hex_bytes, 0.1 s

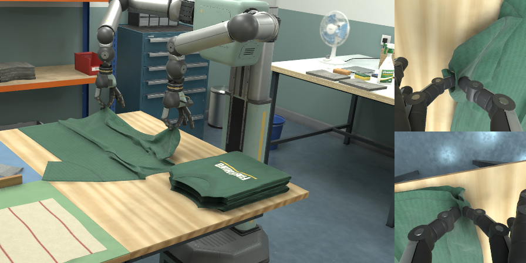R -366 665 2258, 0 100 1, 83 -1 56, 0, tips 0 -8 146, 23 87 141, 0 9 148, -23 78 145. L -48 627 1895, 0 100 0, -77 0 -64, 0, tips 0 6 142, 23 -79 144, 0 -11 145, -23 -79 144. Base. Camera 733, 2 32 95, 100 -8 0

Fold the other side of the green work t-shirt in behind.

80A85A8197FF7FF7E9FFF8008008008008008008008008008008008007FF767834800800800FFF800800800800800800800800800800800800800800800
